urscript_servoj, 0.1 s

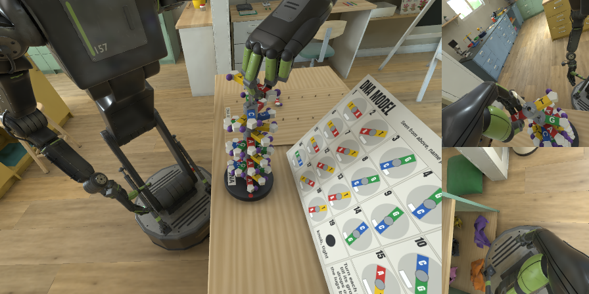R joints -34 18 -16 75 69 -20 39, 121 -144 545, 10 87 -48, 43 -47 -77, 96, tips 15 -12 123, 21 106 124, 4 106 125, -13 107 122, -28 104 102. L joints 101 26 -92 64 133 -82 -59, 522 74 1123, -10 -1 -99, 14 99 -2, 11, tips 15 -34 124, 24 -60 125, 6 -60 125, -10 -43 56, -22 -42 51. Torso joints 462. Base. Camera 713 -194 1307, -54 45 -71, 69 71 -8
servoj([-0.5940, 0.3072, -0.2791, 1.3052, 1.2086, -0.3468, 0.6728]) # right
rq_move(0) # right
set_thumb([0.015, -0.012, 0.123]) # right
set_index([0.021, 0.106, 0.124]) # right
set_middle([0.004, 0.106, 0.125]) # right
set_ring([-0.013, 0.107, 0.122]) # right
set_little([-0.028, 0.104, 0.102]) # right
servoj([1.7586, 0.4539, -1.5983, 1.1113, 2.3208, -1.4247, -1.0232]) # left
rq_move(227) # left
set_thumb([0.015, -0.034, 0.124]) # left
set_index([0.024, -0.060, 0.125]) # left
set_middle([0.006, -0.060, 0.125]) # left
set_ring([-0.010, -0.043, 0.056]) # left
set_little([-0.022, -0.042, 0.051]) # left
set_torso([0.462])
set_base([0.000, 0.000, 0.0000])

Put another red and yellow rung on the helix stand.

servoj([1.7556, 0.4512, -1.5980, 1.1064, 2.3188, -1.4243, -1.0269]) # left
rq_move(255) # left
set_thumb([0.018, -0.053, 0.117]) # left
set_index([0.022, -0.049, 0.121]) # left
set_middle([0.006, -0.052, 0.122]) # left
set_ring([-0.011, -0.043, 0.056]) # left
set_base([0.000, 0.000, -0.0002])
